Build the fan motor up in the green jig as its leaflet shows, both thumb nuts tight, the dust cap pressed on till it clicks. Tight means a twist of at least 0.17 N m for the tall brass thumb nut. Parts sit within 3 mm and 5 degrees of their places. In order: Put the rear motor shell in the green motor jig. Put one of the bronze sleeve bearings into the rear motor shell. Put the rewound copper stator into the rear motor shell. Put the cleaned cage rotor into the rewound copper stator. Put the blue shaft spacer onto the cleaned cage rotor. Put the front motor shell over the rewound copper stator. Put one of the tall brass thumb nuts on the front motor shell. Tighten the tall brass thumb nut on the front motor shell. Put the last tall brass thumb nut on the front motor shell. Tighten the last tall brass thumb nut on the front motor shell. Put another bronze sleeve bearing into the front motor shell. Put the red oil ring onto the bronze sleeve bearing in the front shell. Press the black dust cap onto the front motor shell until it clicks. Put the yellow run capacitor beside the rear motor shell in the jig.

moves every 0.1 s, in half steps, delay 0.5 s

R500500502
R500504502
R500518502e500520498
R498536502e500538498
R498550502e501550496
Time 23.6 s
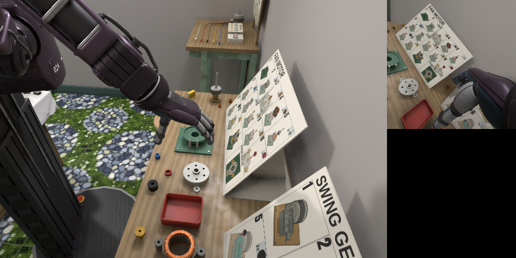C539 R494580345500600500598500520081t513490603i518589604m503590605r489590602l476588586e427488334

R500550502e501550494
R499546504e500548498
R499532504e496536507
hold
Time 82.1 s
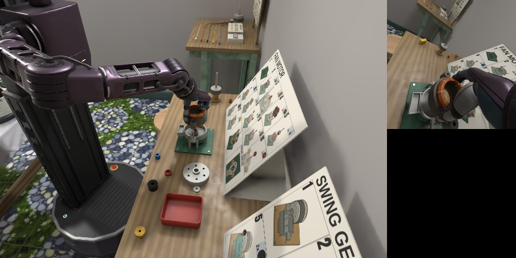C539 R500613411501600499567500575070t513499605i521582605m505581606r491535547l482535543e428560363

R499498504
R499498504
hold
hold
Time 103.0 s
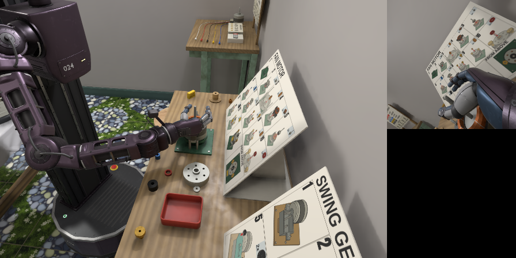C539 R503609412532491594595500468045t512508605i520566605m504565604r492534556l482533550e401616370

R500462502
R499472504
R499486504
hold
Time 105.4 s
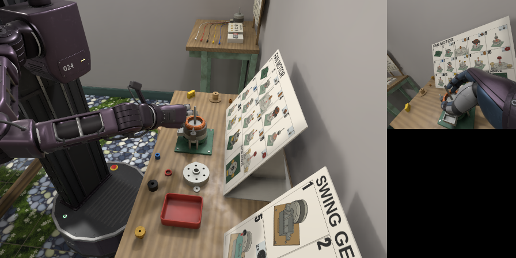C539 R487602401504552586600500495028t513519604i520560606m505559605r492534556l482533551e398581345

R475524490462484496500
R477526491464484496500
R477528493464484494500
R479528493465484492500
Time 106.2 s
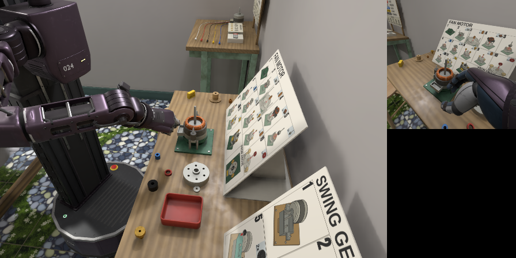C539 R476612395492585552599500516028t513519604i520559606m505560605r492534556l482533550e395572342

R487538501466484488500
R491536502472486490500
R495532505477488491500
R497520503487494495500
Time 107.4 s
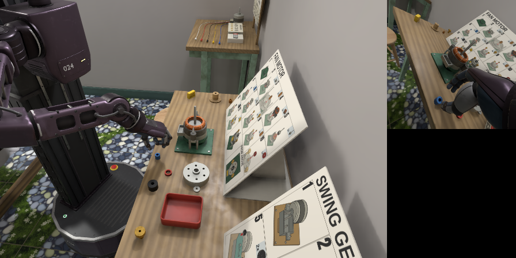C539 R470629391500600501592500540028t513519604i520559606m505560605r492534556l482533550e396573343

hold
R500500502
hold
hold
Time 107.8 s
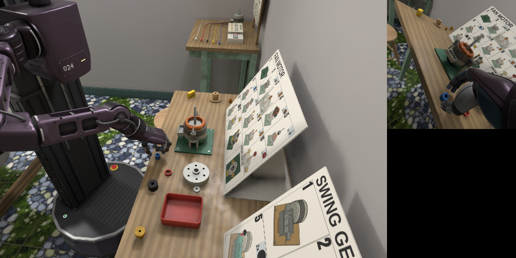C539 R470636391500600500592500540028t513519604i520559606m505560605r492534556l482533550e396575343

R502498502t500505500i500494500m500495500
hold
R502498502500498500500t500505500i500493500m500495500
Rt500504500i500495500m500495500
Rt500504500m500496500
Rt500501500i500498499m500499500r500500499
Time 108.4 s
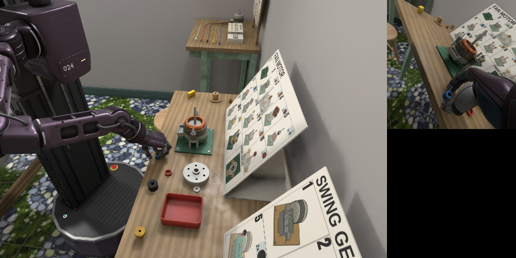C539 R469638391500600500592500540028t513519604i520559606m505560605r492534556l482533550e396577343

Rt500505499i500495499m500498499
Rt500509497i499494498m500496498r500500497l501500498
Rt500506498i500496499m500497499
hold
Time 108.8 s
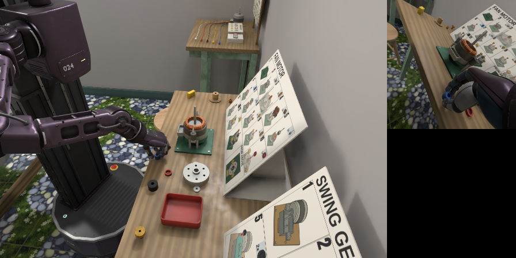C539 R470638391500600500591500540014t513525604i520551606m505553605r492534556l482533550e396577344

Rt501505499r500500498l500500498
Ri499497499r500500498
Rr500500498l500500498
R499488504
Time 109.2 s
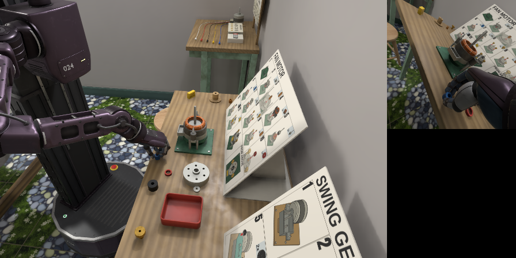C539 R470638391500600500591500540010t512527604i520549605m506551605r492534554l482533549e396577344

R501466504
R505438507r500501499l500501499
R512416511
R523404517
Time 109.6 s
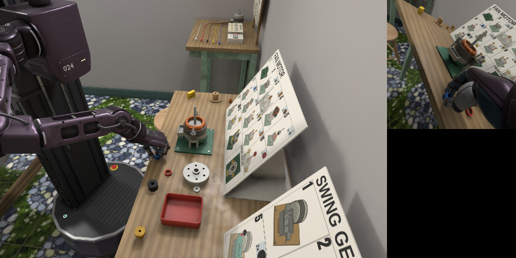C539 R470638391500600500591500540011t513527604i520549605m506551605r492534552l482533546e396577344

R535402526
R547406537e553448520
R558412546
R567426550
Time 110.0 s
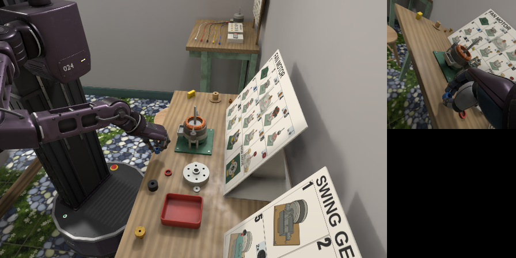C539 R470630391500600500592500540011t513527604i520549605m506551605r492534550l482534545e396574343

R576438556
R576452556
R570468554t502506498i499496499r500501499
R556482543t502507498m500497499
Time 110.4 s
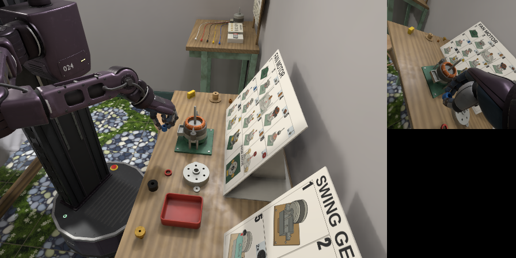C539 R478610397500600500591500540011t513527604i520549605m506551605r492535550l482534545e403564345

R538500531t502508498i499495499m499496499r500501498l500501499
R521508517i499495498
Rr499501498l500501499
Rt501507498l500500499
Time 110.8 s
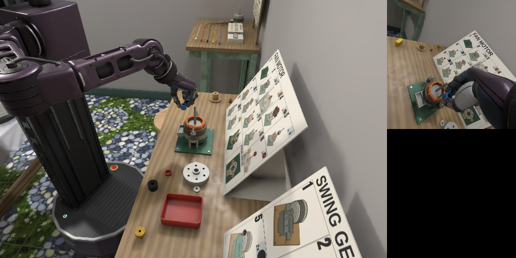C539 R493599407499600500591501541011t513527604i520549605m506551605r492535550l482534545e418558354

Rt500506499i500496499m501498499
Rr500499501
Rl501500501
Rt500504498i499497499m500499499
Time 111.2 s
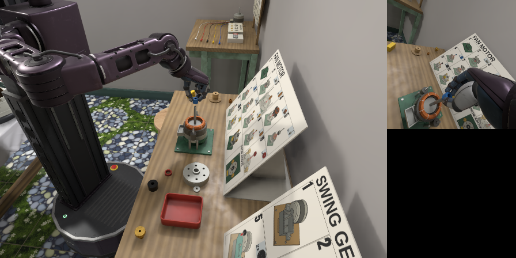C539 R500598412500600500591500541010t514527604i520549606m505551605r492536548l482535544e426557362

Rt501503499i499498499r500500501l501499502
Rt501502499r500500502
R500502502t501505499r500499502l500499502
R498508502t501509498i499496499m500497499r500500501
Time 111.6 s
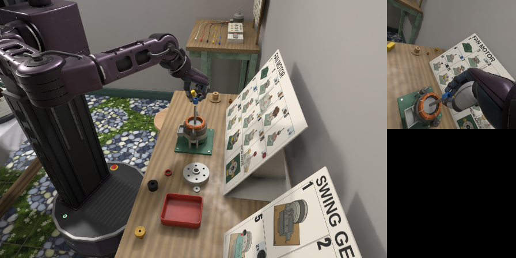C539 R500599412500600500591500540010t513527605i520548605m506551605r491536548l482535543e426558362

R498516502r500500499l500501499
R498514502i499495499r500500498
R500508502t500507498r500501498
R499502504t500505498i499496498l500500499
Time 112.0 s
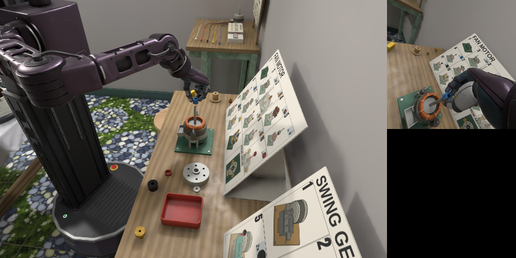C539 R500599412500600500591500540011t513526604i520548605m506551605r491535550l482534545e426558362

R497502503t500504499i500497499m499498500
Rt500503499r500499501l500499501
R498502502t501505498r500499502
R500502502t501506499i499496499m500498499
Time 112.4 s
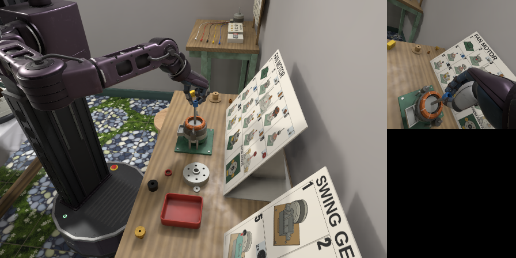C539 R500601412500600500591500540010t514527604i520549606m506551605r491535550l482534545e426559361

Rt501505499i499497499
R499502504t501506499i499496499m500497499
R499502504t500505499i499497499m500498499r500500499
Rt500504499m500499499
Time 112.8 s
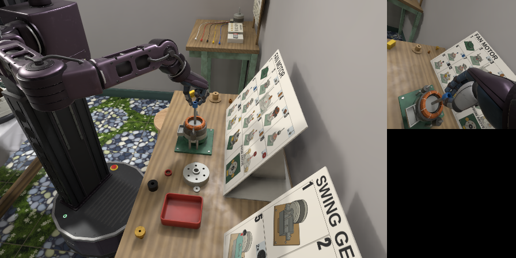C539 R500602412500600500591500540011t513527604i520548606m505551605r492535549l482534545e426559361

Rt500503499i500498499r500500501l501500501
Rt500502499
Rr500500502l501500502
Rt501505499
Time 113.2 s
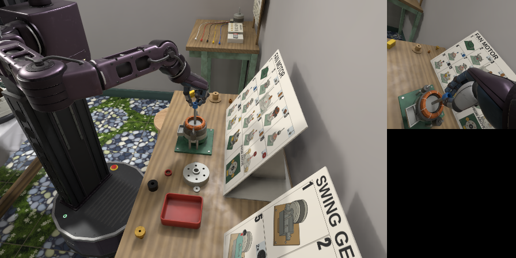C539 R500603412500600500591500540010t513527604i520548606m505551605r492535550l482534545e426560361

Rt501509498i499496499m500497499r500500499l500500499
Rr500500498
R500508502i499495498e500498500
R500522502t501506498r500500498l500500498e500504500
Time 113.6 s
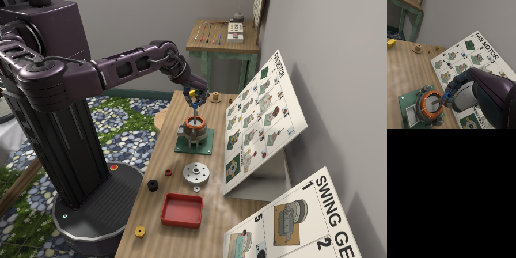C539 R500603412500600500591500540011t513526604i520548605m505551605r492535551l482534546e426560361

R500536502t500503499i499497499m500498500r500501499l500501499
R499544504
R499546504t501505499r500500501l500500501
R497546503
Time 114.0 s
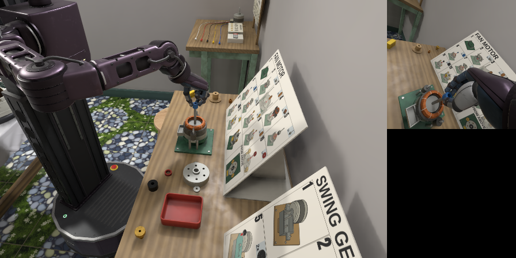C539 R500603412500600500591500540010t513528604i520548606m505551605r492535550l482534546e426560361

R498544502
R500536502
R499524504t500503499r500500501
R499510504i500498499m500499499l501500501
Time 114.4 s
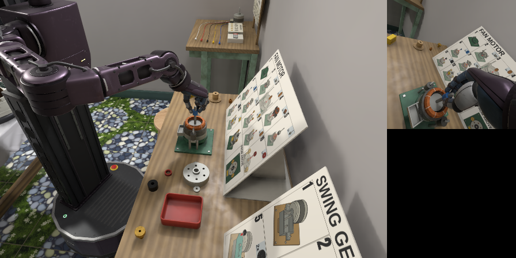C539 R500610412500600500591500540011t513526604i520548605m505551605r492535549l482534545e426562361

Rt500502499r500500502
Rl500500502
Rt501505499m500498500l500500501
Rt501507499i499497500r500500499l500500499
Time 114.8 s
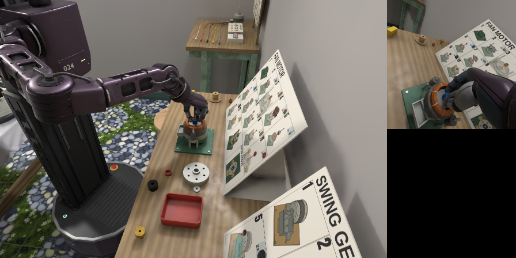C539 R500619412500600500591500540010t513527604i520548605m505551605r492535550l482534545e426568362

Ri499497499m500498499r500500498
Rt500505499i499497499m500498499
Rt500501499i500499499m500499499r500500501l500500501
Rt500498500i500501500m500501500
Rt500496500i500504500m500503500
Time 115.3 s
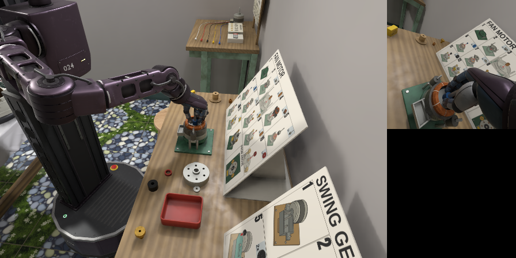C539 R500619412500600500591500540011t513526604i520548605m505551605r492535552l482534547e426569362

Rt500496500i500505500m500505500
Ri500505500
Rt500499500i500505500r500500501l500500501
Rm500503501
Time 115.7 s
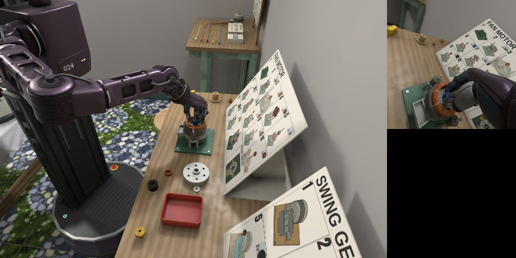C539 R500619412500600500591500540011t513526604i520548605m505551605r492535551l482534546e426568362

Rm500503501
hold
R500498502m500503501
R500492502m500504501
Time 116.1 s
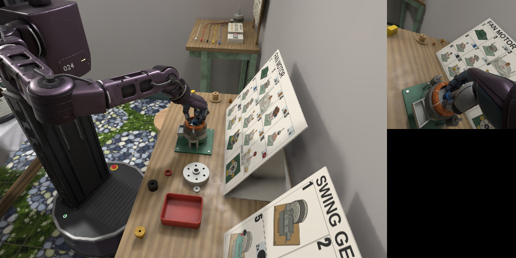C539 R500619412500600500591500540019t513522604i520554605m505554604r492535552l482534547e426569362

R500486502
R500482502m500501500
R499482504m500499500r500499501l500500501
Rm500498500r500500501l501499502
Rr500500501
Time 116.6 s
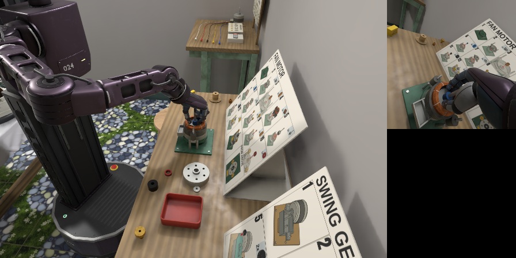C539 R500619412500600500591500540021t513522604i520556605m505556605r492535553l482534548e426568362

Rr500500501
hold
Rr500499501
R500488502t500488500i500512500m500512500
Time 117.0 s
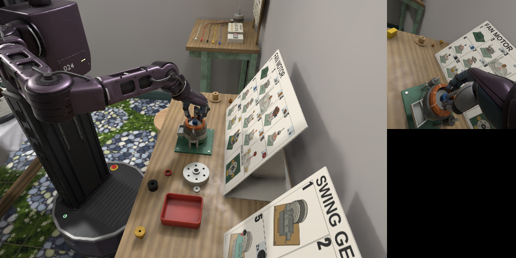C539 R500616412500600500591500540022t513522604i520556605m505558605r492534553l482534548e426567361

R500468502t500476500i500524500m500524500
R500446502t500470499i500528500m500530500
R500434502t500478498m500522499
R498436498t500488498i500509499
R498450491500498500500i500504499e493464494
R500468473500496500500e488476489
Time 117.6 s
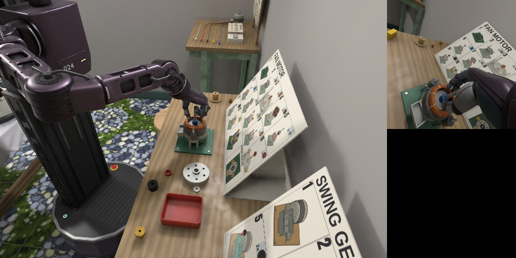C539 R500614412500600500591500540034t513517605i520563605m505563606r492534555l482533550e426566361

R503484451500496500500
R503504429500494500500
R503522415500494500500
R502538408500492500500
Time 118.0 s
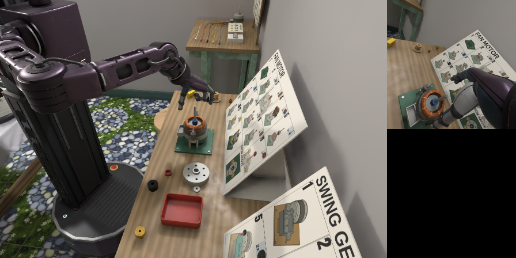C539 R500602411500600500591500540081t513490603i520587605m505589605r492534555l482533550e426561361

R502550408500492500500
R503560415498492500500
R501568422498492500500
R500574436498492500500
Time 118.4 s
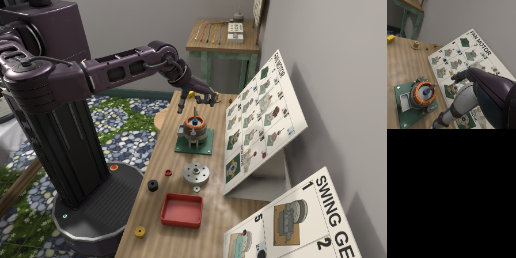C539 R501601400500600500590500544081t513489603i520589604m505590605r492534555l482533550e422559358

R501574451500494500500
R501564469500496500500
R501550486498496500500e502522509
R499532496e503510505
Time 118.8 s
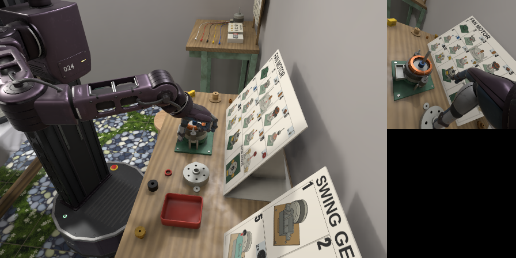C539 R501610384500600500588500548081t513489603i520589604m505590605r492534555l482533550e417566354

hold
hold
hold
hold
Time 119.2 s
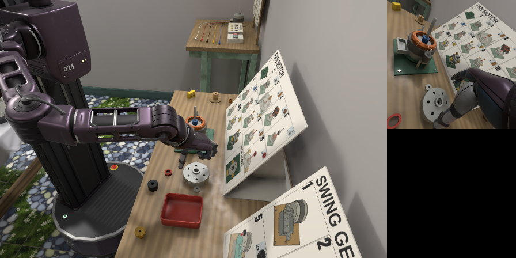C539 R501625372500600501585500552081t513489603i520589604m505590605r492534555l482533550e417575354

hold
R500520502
R498542502
R498548502
R497540503
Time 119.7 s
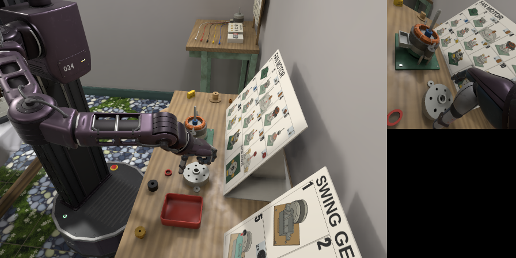C539 R501628372500600500585500553081t513489603i520589604m505590605r492534555l482533550e417576355

R499522504500500500500
hold
R500498502
hold
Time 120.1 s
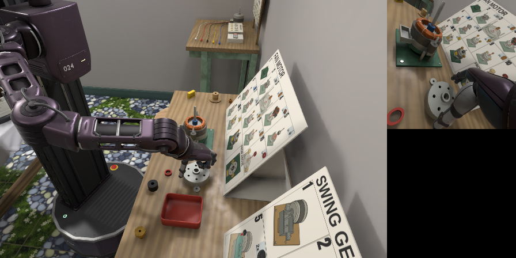C539 R501634372500600500585500553081t513489603i520589604m505590605r492534555l482533550e417579356

hold
Rt500509501i500495501m500494500
hold
Rt500507501i500493501m500494500
Ri500499500m500499500
Rt500513502i499494502m500494501r500500499l500500499
Rt501525501i499490502m500489501r500500497l500500498
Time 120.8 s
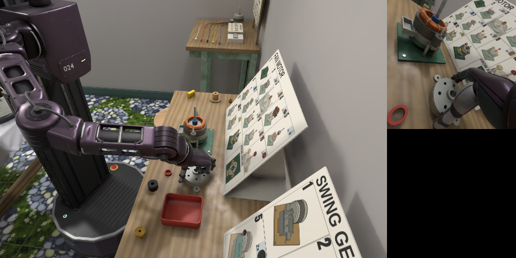C539 R501638372500600500585500553081t513489603i520589604m505590605r492534555l482533550e417582357

Rt501530499i499486502m500486500
Rt502536497i499481502m500483499l501500498
Rt502537496m500482499r500500498l501500498
Rt502535497r500500498
Rt502536497r500500498l500500498
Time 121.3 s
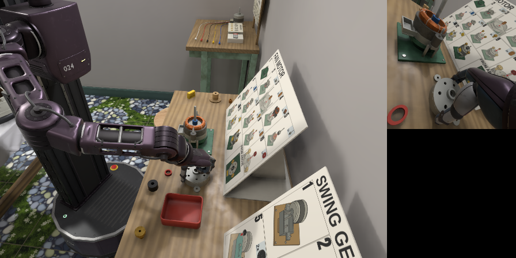C539 R501638372500600500585500553074t513497604i520584605m505584605r492534555l482533550e417582357

R500488502500502500500t502537496i498480502m500481499r500500498l500500498
R499468504t503538495r500500498
R498442508500502500500r500501498l500501498
R499420514500504500500
R499408524500506500500e495446485
R499404534500506500500e499440487
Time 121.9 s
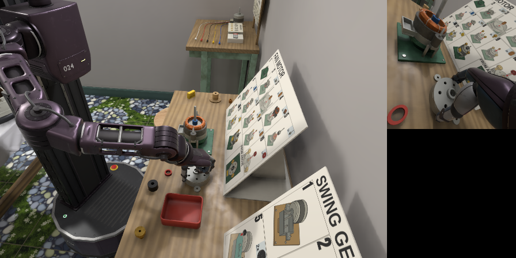C539 R501638372500600500585500553071t512500605i521583606m505583606r492533551l483533546e417582357

R497406549500506500500t502536497i499480502m500482499r499501499l500501499
R497410559500508500500t501534497i499481502
R497418571500508500500m500483499
R497426579500506500500t502537496i498480502m500481499r500501499
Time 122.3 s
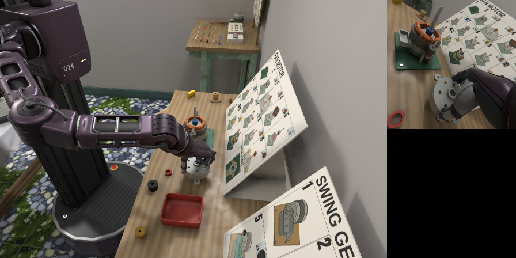C539 R501628373500600500586500551070t513500605i520583606m505583606r492534548l482534544e416577355

R497438587502506500500t502538496
R498448594502506500500
R497464589500506500500t502538495
R496484581500506500500
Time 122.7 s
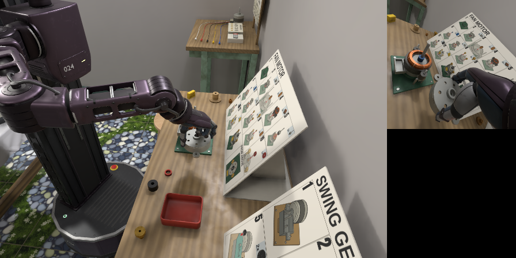C539 R501611380500600500588500548071t513500605i520583606m505583606r492535548l482534543e417565353

R496504563e522492521
R497522542500502500500e513500513
R497534522t501536497m501482499
R498536510t501534497i499481502
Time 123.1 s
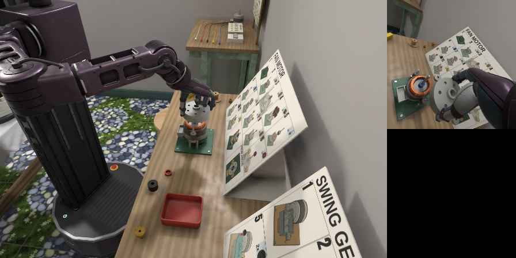C539 R500598395500600500590500543071t513500605i520583606m504583606r492536547l482535543e421558356

R499528504
Rt502537496i498480502m500481499
hold
Rt503538495
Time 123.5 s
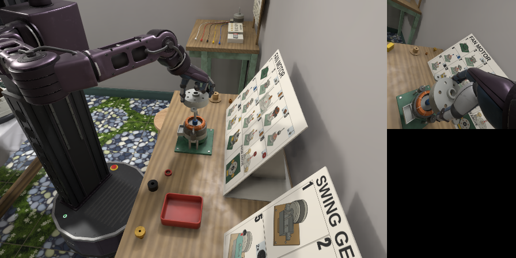C539 R500596410500600500592500540070t513500605i520583606m504583606r492536547l482535543e425555360

hold
hold
R499512504500502500500
R497526505498504500500t502536497
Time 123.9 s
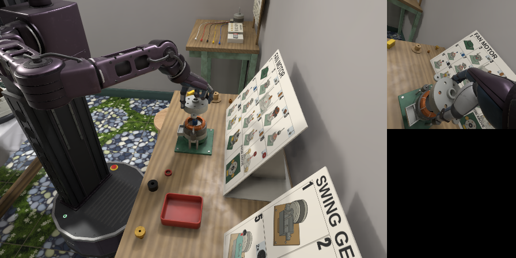C539 R500602411500600500592500540071t512500605i521583606m505583606r492536547l482535543e425558361

R497540505
R497542503t502535497i498481502m500482499
R500538502t502538496i498480502m500481499
R500530502
R499516504
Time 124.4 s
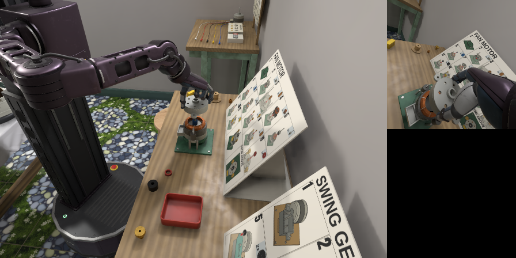C539 R500603411500600500592500539070t513500605i520583606m505583606r492536547l482535543e425559361

R499508504
hold
R499500504
R497500503
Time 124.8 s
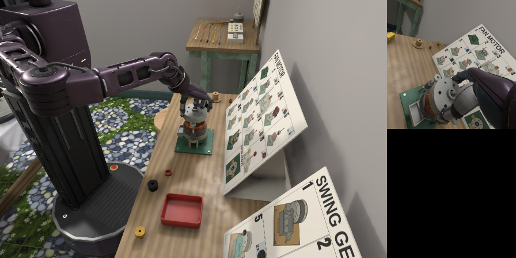C539 R500610412500600499592500538071t512499605i520583606m505582606r492536547l482535543e426563361

R498502502
hold
R500502502
R500502502
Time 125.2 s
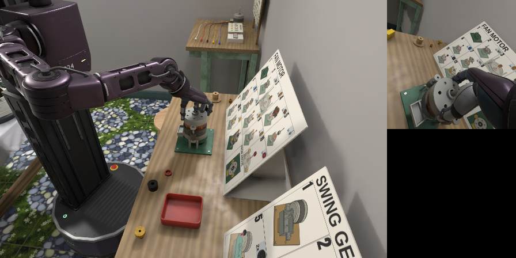C539 R500614412500600499592500538071t512500605i520583606m505582606r492536547l482535543e426565361

R500504502
hold
hold
hold
